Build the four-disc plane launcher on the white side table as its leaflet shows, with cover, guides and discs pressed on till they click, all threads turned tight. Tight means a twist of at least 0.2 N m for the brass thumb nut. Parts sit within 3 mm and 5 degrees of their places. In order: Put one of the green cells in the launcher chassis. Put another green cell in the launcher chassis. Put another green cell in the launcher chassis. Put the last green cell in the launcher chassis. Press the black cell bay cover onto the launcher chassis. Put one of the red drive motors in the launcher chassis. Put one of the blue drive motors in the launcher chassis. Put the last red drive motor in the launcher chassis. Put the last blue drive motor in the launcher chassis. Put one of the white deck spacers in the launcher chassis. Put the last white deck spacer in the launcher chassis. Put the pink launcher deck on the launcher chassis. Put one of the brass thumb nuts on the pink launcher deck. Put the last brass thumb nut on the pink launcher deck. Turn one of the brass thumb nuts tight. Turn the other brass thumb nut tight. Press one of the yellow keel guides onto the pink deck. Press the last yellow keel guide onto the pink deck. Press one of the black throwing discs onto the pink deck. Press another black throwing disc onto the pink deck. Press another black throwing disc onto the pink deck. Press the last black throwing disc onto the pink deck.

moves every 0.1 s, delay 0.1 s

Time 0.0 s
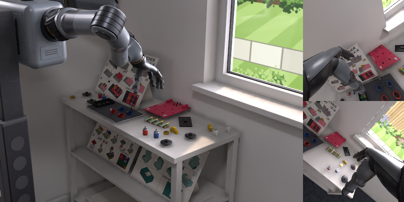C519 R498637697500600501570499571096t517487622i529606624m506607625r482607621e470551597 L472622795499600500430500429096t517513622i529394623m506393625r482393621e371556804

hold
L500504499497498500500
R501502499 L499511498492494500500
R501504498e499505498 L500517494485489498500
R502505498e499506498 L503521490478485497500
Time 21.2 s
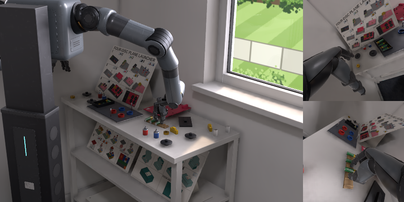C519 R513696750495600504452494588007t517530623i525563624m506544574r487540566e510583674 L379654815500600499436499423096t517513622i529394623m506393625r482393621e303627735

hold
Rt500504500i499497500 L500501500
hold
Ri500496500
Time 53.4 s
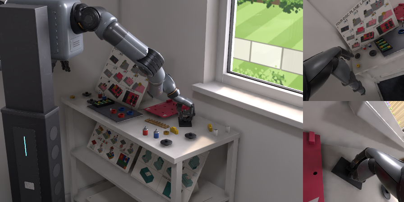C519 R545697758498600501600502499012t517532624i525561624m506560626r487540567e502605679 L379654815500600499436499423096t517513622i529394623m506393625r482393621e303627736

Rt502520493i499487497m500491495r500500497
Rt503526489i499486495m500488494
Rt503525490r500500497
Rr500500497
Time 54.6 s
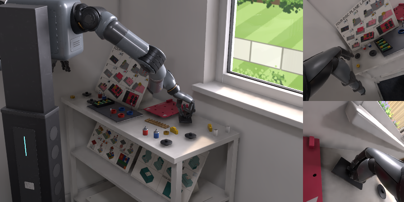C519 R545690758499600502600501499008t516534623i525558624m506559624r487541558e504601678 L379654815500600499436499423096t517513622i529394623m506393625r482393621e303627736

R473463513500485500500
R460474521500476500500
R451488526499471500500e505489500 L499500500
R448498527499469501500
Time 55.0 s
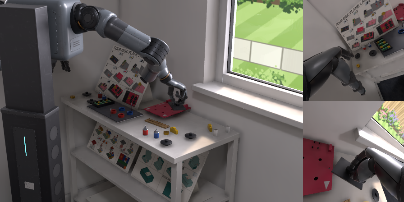C519 R535677763499600502598501520008t516534623i525558624m506559624r487542557e507592673 L379654815500600499436499423096t517513622i529394623m506393625r482393621e303627736

R448500528500468501500
R447500527501468501500
R447500526501468501500e503503511
R448500527500468501500e504504515 L500500500
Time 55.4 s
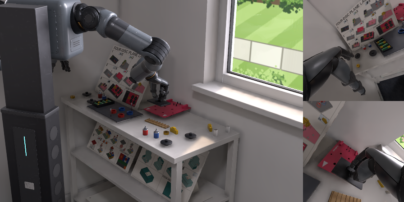C519 R509676776499600501575500566008t516534623i525558624m506559624r487542557e508592676 L379654815500600499436499423096t517513622i529394623m506393625r482393621e303627735

R448500528500468500500e503507518
R448500528501468501500e502508521
R447500527501469501500e502508524
R447500527500469501500
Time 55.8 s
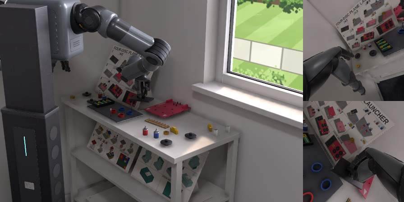C519 R487676787499600501536500593008t516534623i525558624m506559624r487542557e509595683 L379654815500600499436499423096t517513622i529394623m506393625r482393621e303627736

R447500527500468501500
R447500528500468501500 L499500500
R448500528501468501500
R448500528501468501500t505524491i499486495m500489495r500501500e500499549
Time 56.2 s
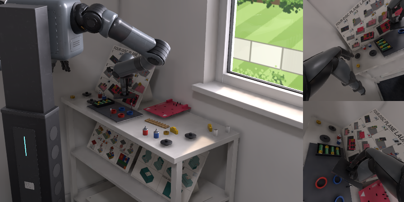C519 R464676799498600501490499599008t516534623i525558624m506559624r487542556e509599697 L379654815500600500436499423096t517513622i529394623m506393625r482393621e303627735

R448501527500469501500
R451503526500471501500
R456506524500473501500 L501500500
R471511516500482500500
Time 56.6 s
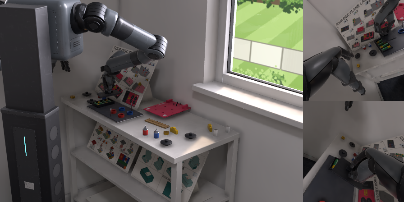C519 R442677810498600501448498585008t517534623i525558625m506558624r486543556e508598719 L379654815499600500436499423096t517513622i529394623m506393625r482393621e303627735

R484514509500490500500
R494511503
R499503501501499501500
hold
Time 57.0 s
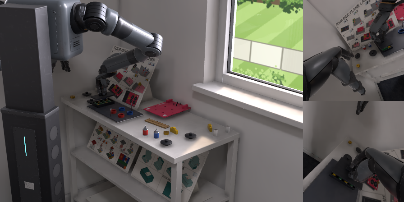C519 R435681813498600500436498577008t517534623i525558625m506558624r486543556e504598730 L379654815500600499436499423096t517513622i529394623m506393625r482393621e303627736

hold
R499507500499499500500
R498513500499498500500
R497513501499498500500t503524491i499485494m500490496 L499500500
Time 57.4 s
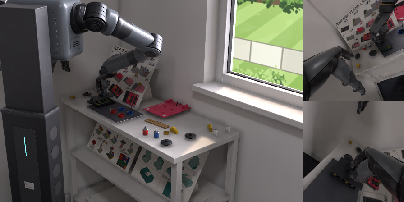C519 R435683813497600500435498576008t517534623i525558625m506558624r486543556e504599730 L379654815500600499436499423096t517513622i529394623m506393625r482393621e303627736

R499511501
R500508500
R500505499
R500504500
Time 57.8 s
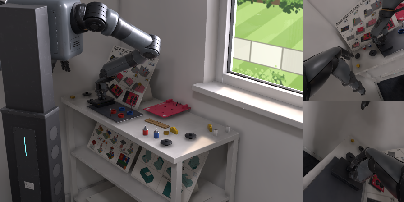C519 R435687814497600500434499576008t517534623i525558625m506558625r486543556e502600732 L379654815500600499436499423096t517513622i529394623m506393625r482393621e303627735

R500503500
R501502500
R502501500
R503501500
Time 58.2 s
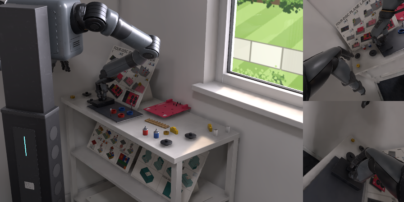C519 R435688814497600500435498576008t517534623i524558625m506558624r486543556e501601732 L379654815500600499436499423096t517513622i529394623m506393625r482393621e303627735

R504501500
R504502499501500501500
R503502499501500503500
R502501499501500503500
